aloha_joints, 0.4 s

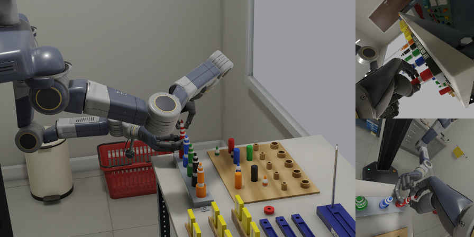R joints 18 75 -65 50 100 -110 -102, 511 -103 129, -1 1 -100, -75 67 2, 7, tips 16 36 123, 24 59 125, 6 57 125, -10 43 56, -22 42 51. L joints -72 6 49 88 79 -35 -172, 502 -105 70, 93 -35 -5, 35 94 0, 13, tips 15 -31 124, 23 -59 126, 6 -59 125, -10 -42 56, -22 -42 51. Torso joints 595. Base. Camera -191 -1640 905, 37 83 -41, 91 -42 -4
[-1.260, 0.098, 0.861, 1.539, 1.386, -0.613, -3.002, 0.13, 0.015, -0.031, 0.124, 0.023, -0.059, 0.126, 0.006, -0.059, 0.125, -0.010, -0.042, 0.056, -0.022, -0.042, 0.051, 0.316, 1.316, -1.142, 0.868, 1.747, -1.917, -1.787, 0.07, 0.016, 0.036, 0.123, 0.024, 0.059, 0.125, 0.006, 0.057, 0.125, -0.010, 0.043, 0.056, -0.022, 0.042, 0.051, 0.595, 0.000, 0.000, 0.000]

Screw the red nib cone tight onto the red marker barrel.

[-1.260, 0.098, 0.861, 1.546, 1.376, -0.614, -2.990, 0.00, 0.016, -0.048, 0.118, 0.022, -0.049, 0.121, 0.005, -0.050, 0.121, -0.010, -0.043, 0.056, -0.021, -0.041, 0.052, 0.527, 1.211, -1.111, 1.175, 1.696, -1.658, -1.319, 0.00, 0.017, 0.047, 0.120, 0.022, 0.050, 0.122, 0.006, 0.053, 0.123, -0.011, 0.043, 0.055, -0.021, 0.041, 0.052, 0.593, 0.000, 0.000, 0.000]
